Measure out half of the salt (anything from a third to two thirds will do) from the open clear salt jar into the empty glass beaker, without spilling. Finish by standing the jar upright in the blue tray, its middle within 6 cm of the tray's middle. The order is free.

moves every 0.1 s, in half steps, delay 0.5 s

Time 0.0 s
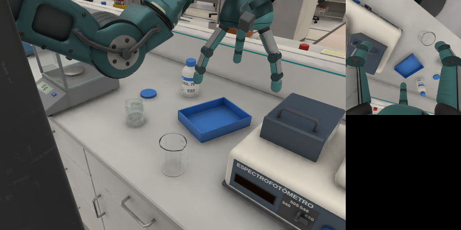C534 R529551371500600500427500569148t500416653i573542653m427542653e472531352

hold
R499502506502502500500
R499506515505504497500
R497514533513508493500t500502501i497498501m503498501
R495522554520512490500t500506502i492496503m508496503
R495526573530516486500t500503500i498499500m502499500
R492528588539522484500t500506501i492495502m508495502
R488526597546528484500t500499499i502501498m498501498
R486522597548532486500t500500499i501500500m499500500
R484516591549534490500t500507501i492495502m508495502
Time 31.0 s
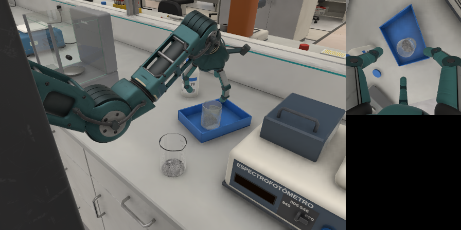C534 R524584420510595530454531417101t500441652i551529652m449529653e463563351

hold
hold
hold
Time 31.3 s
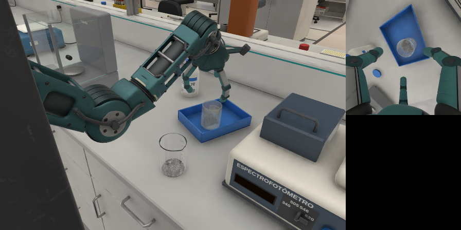C534 R524584420510595530454531417101t500441652i551529652m449529653e463563351

done
